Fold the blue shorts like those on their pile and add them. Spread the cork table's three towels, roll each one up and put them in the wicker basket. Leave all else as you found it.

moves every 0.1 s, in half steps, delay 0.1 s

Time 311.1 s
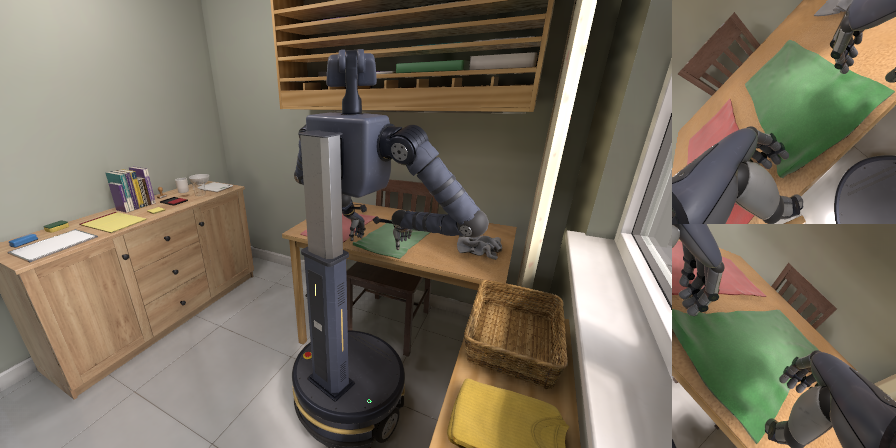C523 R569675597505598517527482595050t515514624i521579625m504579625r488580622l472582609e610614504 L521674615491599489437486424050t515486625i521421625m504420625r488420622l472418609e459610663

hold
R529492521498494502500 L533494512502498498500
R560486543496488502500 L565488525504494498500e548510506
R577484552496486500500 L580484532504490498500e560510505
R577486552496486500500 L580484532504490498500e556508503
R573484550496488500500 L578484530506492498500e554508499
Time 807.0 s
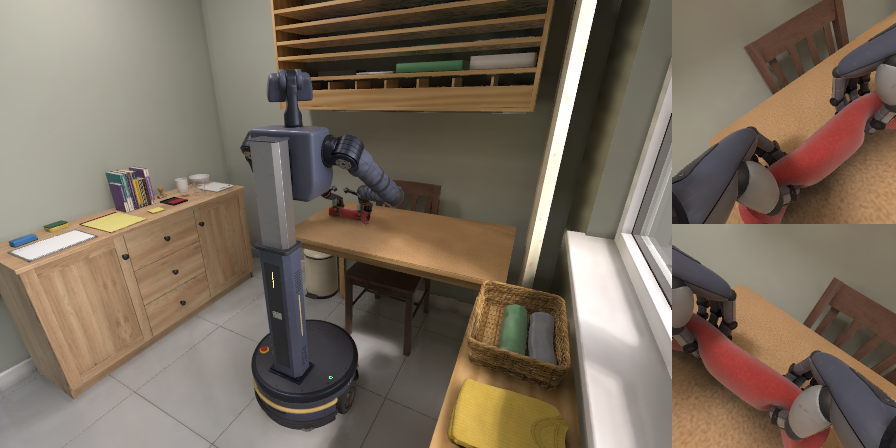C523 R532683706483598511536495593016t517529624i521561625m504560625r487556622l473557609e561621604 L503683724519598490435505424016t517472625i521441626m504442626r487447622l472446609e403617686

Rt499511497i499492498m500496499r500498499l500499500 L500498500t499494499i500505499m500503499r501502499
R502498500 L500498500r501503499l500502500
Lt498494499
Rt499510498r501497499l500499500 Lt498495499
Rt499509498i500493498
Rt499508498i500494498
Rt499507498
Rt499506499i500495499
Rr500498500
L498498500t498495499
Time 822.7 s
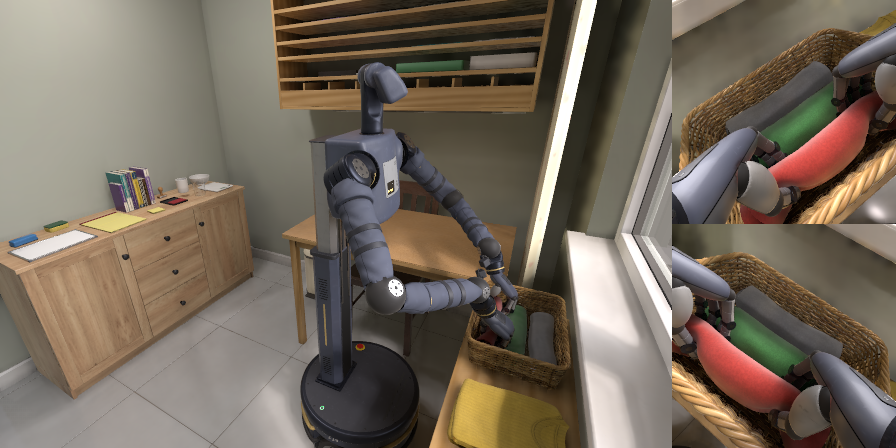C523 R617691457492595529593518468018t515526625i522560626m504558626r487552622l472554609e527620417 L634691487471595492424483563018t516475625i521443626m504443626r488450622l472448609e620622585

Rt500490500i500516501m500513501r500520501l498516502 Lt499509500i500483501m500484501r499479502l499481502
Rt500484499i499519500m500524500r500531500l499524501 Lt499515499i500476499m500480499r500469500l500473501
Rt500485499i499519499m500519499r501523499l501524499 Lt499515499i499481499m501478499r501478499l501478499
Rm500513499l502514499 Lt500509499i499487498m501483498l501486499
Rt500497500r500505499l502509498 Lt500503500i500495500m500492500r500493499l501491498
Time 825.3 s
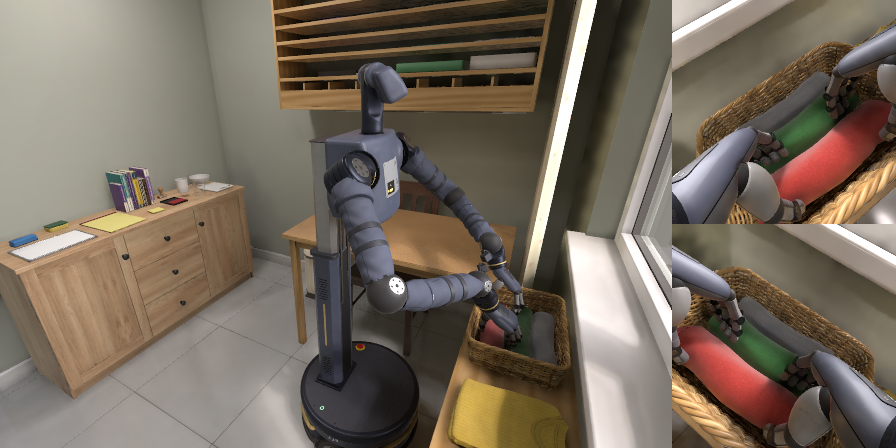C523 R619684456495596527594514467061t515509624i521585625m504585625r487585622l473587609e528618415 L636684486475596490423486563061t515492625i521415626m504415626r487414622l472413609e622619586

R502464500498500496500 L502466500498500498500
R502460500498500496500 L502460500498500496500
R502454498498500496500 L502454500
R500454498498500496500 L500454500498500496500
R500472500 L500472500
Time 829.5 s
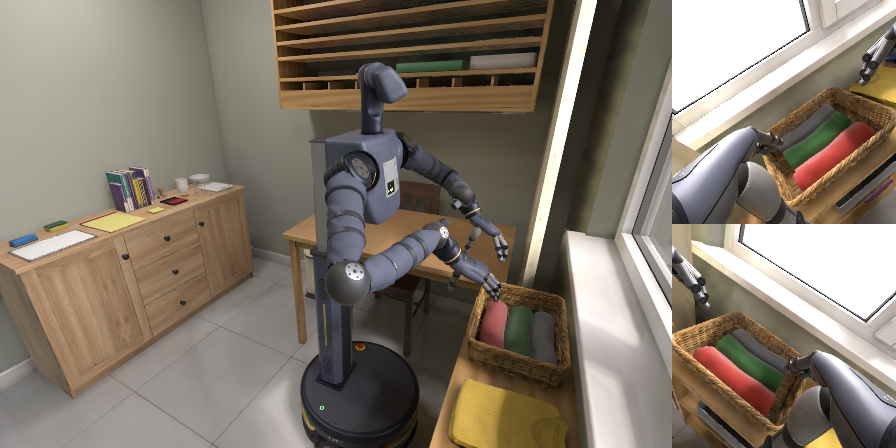C523 R595645455512598517594494467096t515488623i521604625m504606626r487607621l472604602e505601401 L624645507492598481423506563096t515512623i521394624m504394626r487393622l472396602e623605612

hold
hold
hold
hold
hold
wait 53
done
